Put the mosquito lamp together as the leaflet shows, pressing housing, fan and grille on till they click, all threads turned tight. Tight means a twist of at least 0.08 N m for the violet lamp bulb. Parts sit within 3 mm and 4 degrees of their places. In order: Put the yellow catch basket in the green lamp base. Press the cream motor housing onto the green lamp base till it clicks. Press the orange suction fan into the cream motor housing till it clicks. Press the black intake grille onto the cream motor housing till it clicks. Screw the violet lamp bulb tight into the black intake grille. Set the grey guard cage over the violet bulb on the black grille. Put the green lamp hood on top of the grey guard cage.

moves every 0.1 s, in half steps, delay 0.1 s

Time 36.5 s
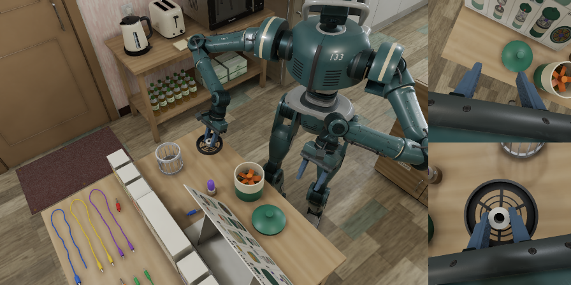C547 R479756492473593474430500572030e470693576 L559723414466588467429499570057e648699420

R557448429499472498500
R557450429499472498500
R559456429500472500500
R562462426498472501500
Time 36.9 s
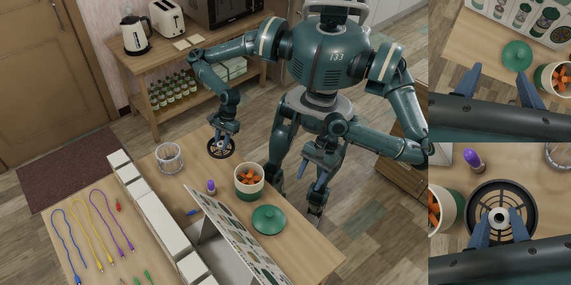C547 R492746476479593469417500555030e469701560 L559723414466588467429499570057e648699420

R566478422498472501500e508522407
R566492422498472501500
R565502421496472501500
R564508423496474501500
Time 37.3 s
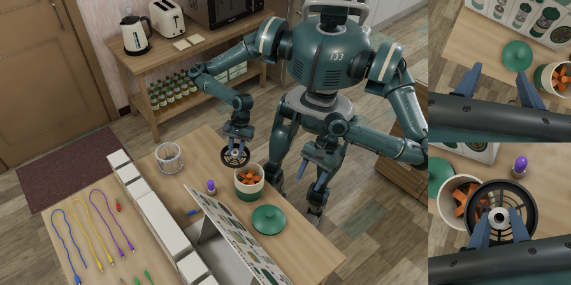C547 R504743461485592465408500538030e471705544 L559723414466588467429499570057e648699420

R555508434496478501500
R543508451498482501500
R523506474497490499500
hold
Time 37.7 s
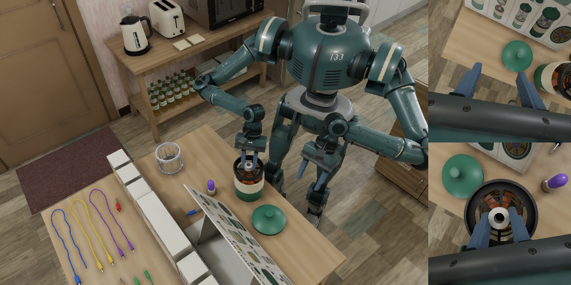C547 R515745448490592462403499524030e476708529 L559723413466588467429499570057e648699420

R500500500
R500500500500500500500
R500502500
R498510501
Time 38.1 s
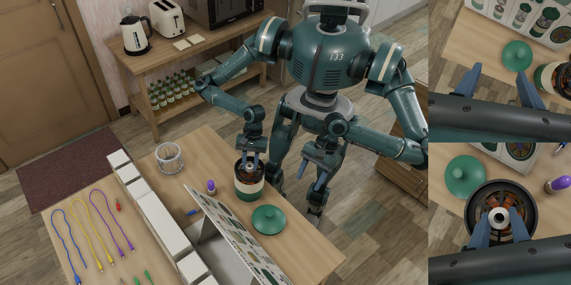C547 R515745448491591461403500523030e477709529 L559723414466588467429499570057e648699420

R498520501
R500520500
R500516500
R500514500
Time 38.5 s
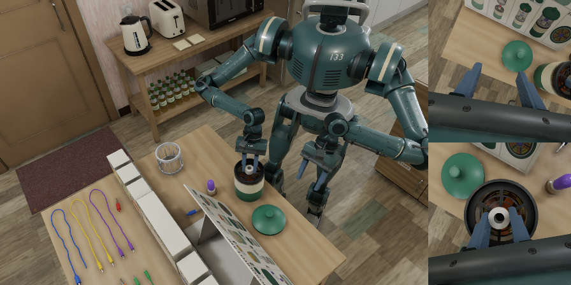C547 R515748448491591461403500523030e477710529 L559723414466588467429499570057e648699420

R500512500
hold
hold
R501512502502500499500
R501520502
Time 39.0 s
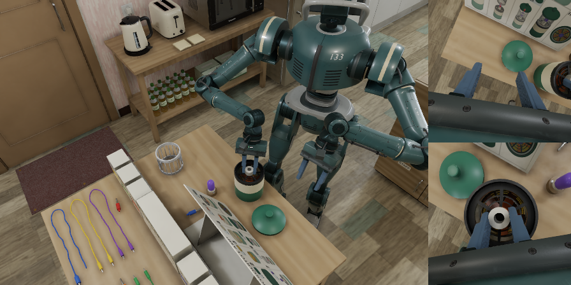C547 R515750448491591461403500523029e477711530 L559723414466588467429499570057e648699420

R501528504
R501538504504500499500
R502546506
R502552506508498499500
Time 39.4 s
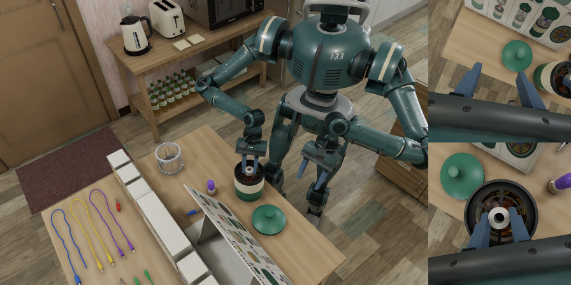C547 R515750448490591459403500524029e477711530 L559723414466588466429499570057e648699420

R500554506510498499500
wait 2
R500542506
R501532504
R501520504508498499500 L497502497
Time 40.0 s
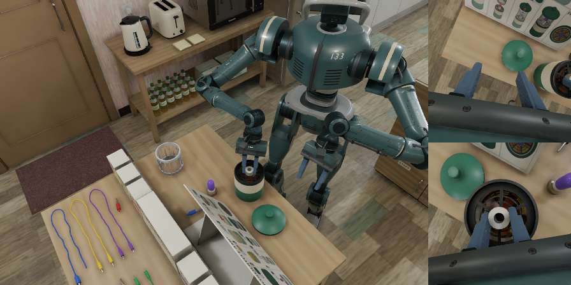C547 R515750448490591459403500524029e477711530 L559723414466588466429499570057e648699420

R501510502
R501500502504498501500
R501490502
R500488500
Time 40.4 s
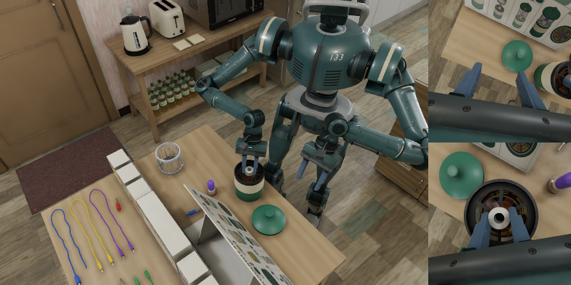C547 R515750448490591461403500524029e477711530 L559723414466588467429499570057e648699419

hold
hold
hold
hold
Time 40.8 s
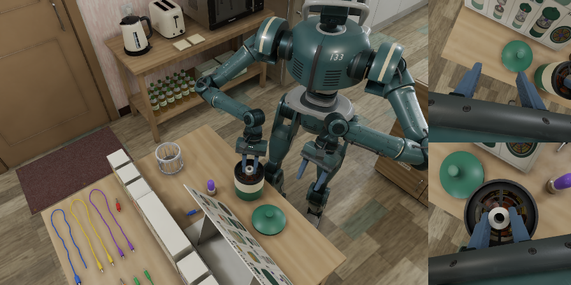C547 R515749448490592461403499523029e477711529 L559723414466588467429499570057e648699420

R501502502
R501508502
hold
R500500500500500500520
hold
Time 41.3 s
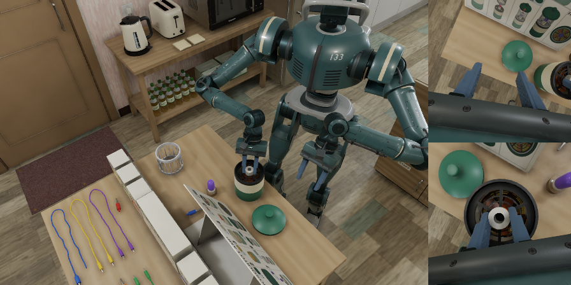C547 R515750448490592461403499523029e477711530 L559723414466588467429499570057e648699420

R500502500
L500500500
hold
hold
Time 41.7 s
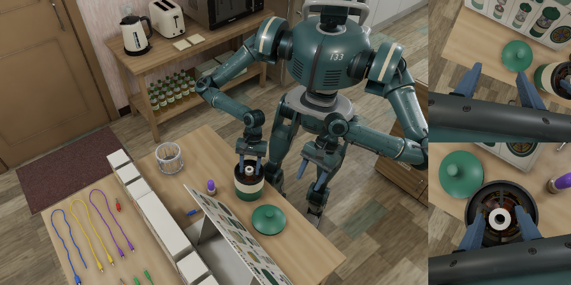C547 R515750448490592461403499523049e477711529 L559723414466588467429499570057e648699420

hold
R496474499 L488508510502514506500
R489450499501496502500 L479516519504526513503
R479454500506482506500 L478518522505530515500
R468472500514470510500 L476518522505532515500
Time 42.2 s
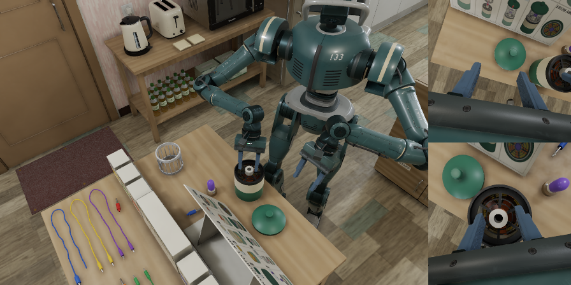C547 R513743448490592462402497517049e475707529 L556726417455586475441492580060e651701421

R461482498516464512500 L474518523503532516500
R458488499516460510500 L476518522501532516500
R456492499515460508500 L478516522502530518500
R454494500513460508500 L478516522502530518503
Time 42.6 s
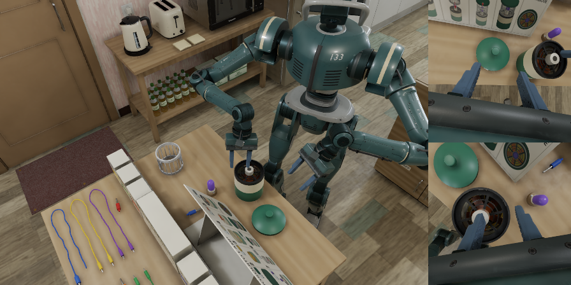C547 R505740448492595470401489491049e473702528 L551729421442580487460486591060e655704423

R453496498513460508500 L476516522500530519500
R453500498513460508500 L476516524500530521504
R456504499513460506500 L478516524500528521500
R458508501514460506500 L478516522498528521500
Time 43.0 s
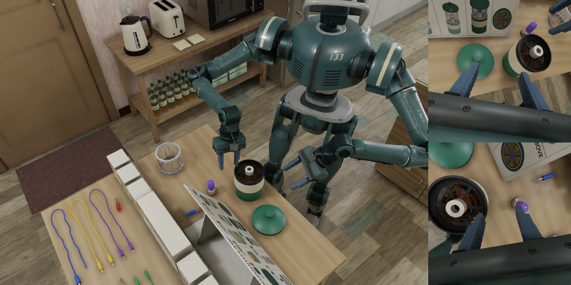C547 R495739447494597478409486461049e471697529 L546732426429570502484481597065e658707426

R462514500514460506500 L478516524498528521500
R464522499512458505500 L478514524498526521503
R468528500511458503500 L478514524497526524500
R471532501513458502500 L478514524495526525500
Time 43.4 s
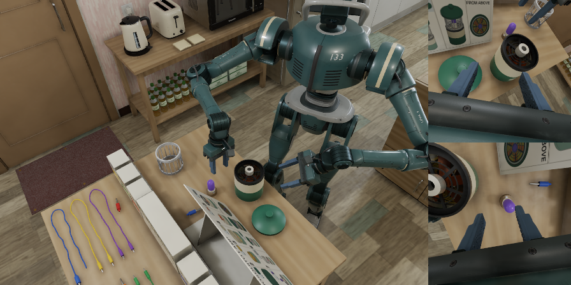C547 R486743447497599487426489433049e471695528 L541735431420558516507482598068e660711428

R473534500513460500500 L480514523495524525500
R471538501513460500503 L480512523496524527503
R473538500511460501500 L480512523495524529500
R475534500510462499500 L480512523495522529500
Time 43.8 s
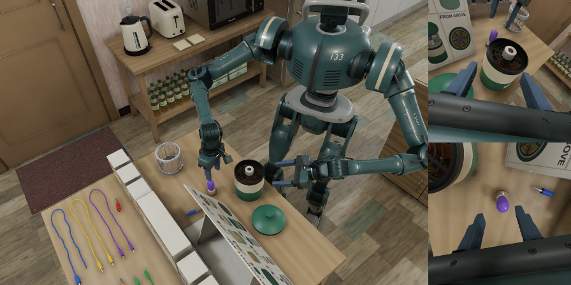C547 R479752447499600497454497411052e473695524 L536739437414540531530490595071e658719433

R485520500506476498500 L480512523494520527500
L481512521494518527500
L490508514497512518500
hold
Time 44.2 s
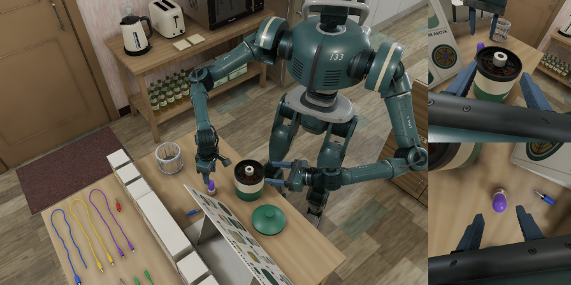C547 R477754447500600499463499407052e473696523 L532741441412526540542499591071e654726438

hold
R498524501
R498548501
R500556500
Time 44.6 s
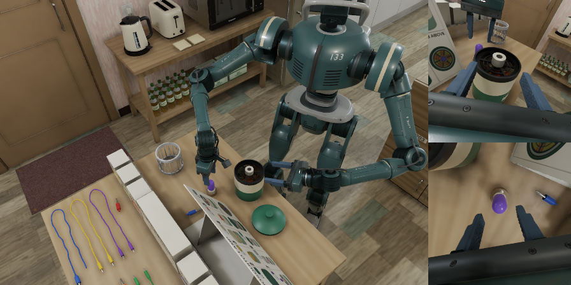C547 R477758448500600499463499407052e473696523 L532741441412525541542500591071e653727439

R500550500
R500546500
R500542500
R500526500
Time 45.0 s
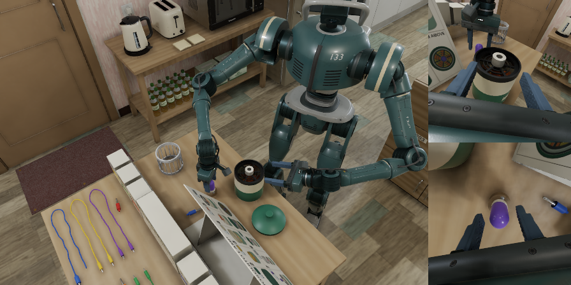C547 R477769448500600499463499407052e476701522 L532741441412525541542500591071e653727439

hold
hold
R502500499500500500474
hold
hold
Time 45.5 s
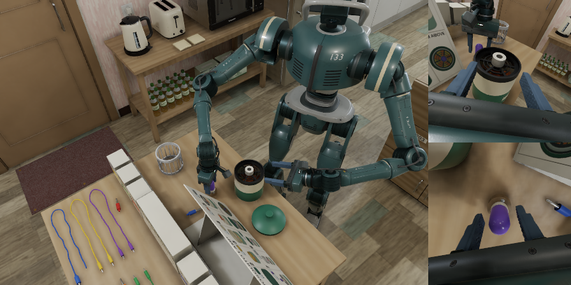C547 R477771447500600499463499407050e476702522 L532741441412525541542500591071e653727439

hold
hold
hold
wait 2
R500472500 L483506507
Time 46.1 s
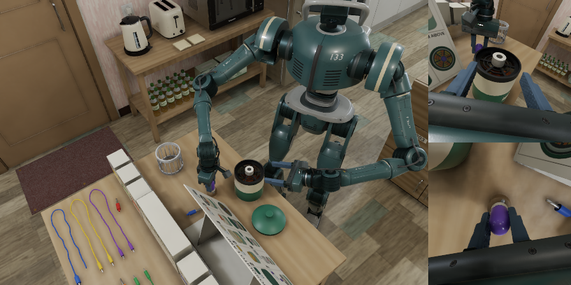C547 R477771447500600499463499407028e476702521 L532741441412525541542500591071e653727439

R503444501500496500500 L467514515
R509436501500478500500 L462516518
R517442501500456500500 L466516517
R523444499500440500500 L476516512
